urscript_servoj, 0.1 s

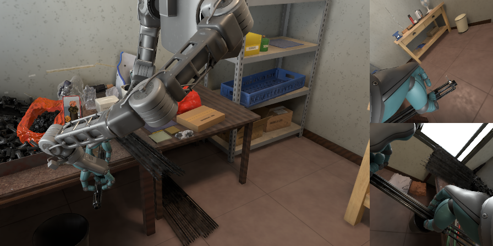R joints 1 16 -53 102 -26 -81 77, 380 -57 737, 0 -1 -100, 94 -34 1, 25, tips 16 24 125, 22 64 126, 4 64 125, -13 64 121. L joints 55 12 -90 57 81 -99 -154, 438 117 745, -1 0 -100, 93 -36 -1, 9, tips 18 -30 106, 18 -64 108, 6 -44 74, -10 -41 66. Torso joints 406. Base. Camera 616 952 1410, -46 -76 -46, -86 52 1
servoj([0.0258, 0.2862, -0.9325, 1.7869, -0.4457, -1.4094, 1.3485]) # right
rq_move(190) # right
set_thumb([0.016, 0.024, 0.125]) # right
set_index([0.022, 0.064, 0.126]) # right
set_middle([0.004, 0.064, 0.125]) # right
set_ring([-0.013, 0.064, 0.121]) # right
servoj([0.9653, 0.2167, -1.5693, 0.9873, 1.4207, -1.7349, -2.6879]) # left
rq_move(230) # left
set_thumb([0.018, -0.030, 0.106]) # left
set_index([0.018, -0.064, 0.108]) # left
set_middle([0.006, -0.044, 0.074]) # left
set_ring([-0.010, -0.041, 0.066]) # left
set_torso([0.406])
set_base([0.000, 0.000, 0.0000])

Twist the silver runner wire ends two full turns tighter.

servoj([0.0259, 0.2862, -0.9323, 1.7878, -0.4452, -1.4100, 1.3479]) # right
rq_move(230) # right
set_thumb([0.017, 0.045, 0.119]) # right
set_index([0.020, 0.052, 0.121]) # right
set_middle([0.004, 0.058, 0.123]) # right
set_ring([-0.013, 0.063, 0.121]) # right
servoj([0.9635, 0.2171, -1.5691, 0.9872, 1.4192, -1.7322, -2.6847]) # left
rq_move(238) # left
set_index([0.018, -0.059, 0.108]) # left
